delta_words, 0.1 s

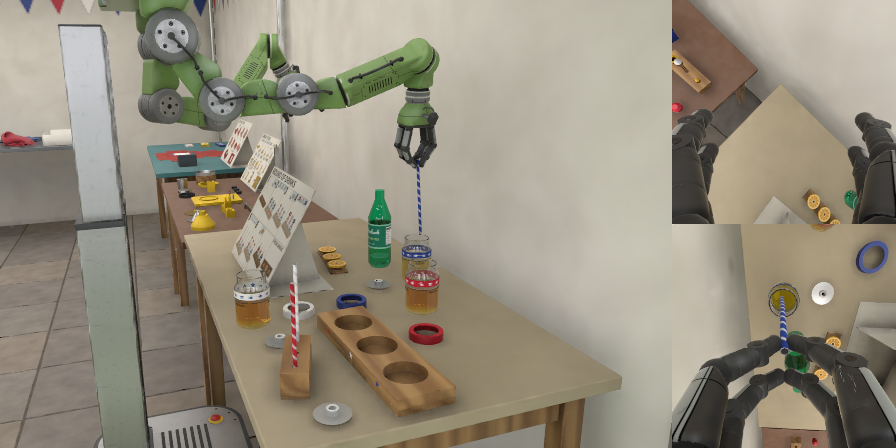R 197 221 1476, -1 99 12, -92 4 -39, 3, tips 18 -9 147, 18 10 147, -18 6 146, -18 -6 146. L -108 129 2053, 44 85 29, 83 -26 -49, 126, tips 18 74 147, 18 -74 147, -18 -74 147, -18 74 147. Base. Camera 543, 0 25 97, 100 1 0

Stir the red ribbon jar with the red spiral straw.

R left 18 up 7 near 38 tipnear 4 cw 6 tipright 5 close 3t500507497i504491497m500493497r500507497 L right 0 tipaway 0 B500500500
